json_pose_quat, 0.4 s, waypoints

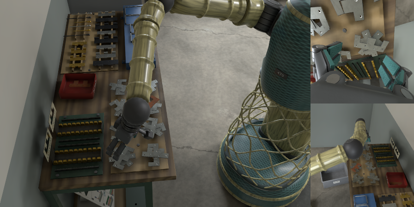R 905 -142 81, 16 -28 -95, 91 40 4, 106. Camera 1198 470 1038, -40 -54 -74, -80 60 -1
{"arm": {"position": [0.905, -0.142, 0.081], "rotation": [0.144, 0.542, 0.825, -0.072], "gripper": 0.106}}

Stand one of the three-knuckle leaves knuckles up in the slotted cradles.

{"arm": {"position": [0.909, -0.106, 0.058], "rotation": [0.158, 0.500, 0.847, -0.088]}}
